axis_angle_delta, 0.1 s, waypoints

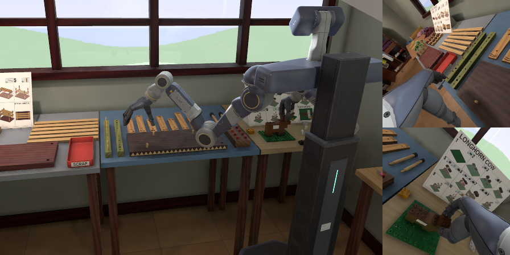R 408 -186 109, 1 1 -100, 98 -20 1, 25, tips 15 27 124, 23 67 125, 7 67 125, -10 42 56, -22 42 51. L 433 581 167, 0 0 -100, -50 -87 0, 96, tips 15 12 123, 21 -106 124, 4 -106 125, -13 -107 122, -28 -104 102. Base. Camera -1062 970 804, 85 -36 -39, -38 -92 3

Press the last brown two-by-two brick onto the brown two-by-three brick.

right position: 0.0 0.0 -1.0; rotation: -0.14 0.63 0.77 0.4; gripper: 1.1; thumb: 0.4 3.2 -1.2; index: -0.2 -1.8 -0.6; middle: -0.1 -1.5 -0.6; ring: 0.1 0.0 0.0; little: 0.0 0.0 0.0
left position: 0.1 0.0 0.0
base: 0.0 -0.1 0.0
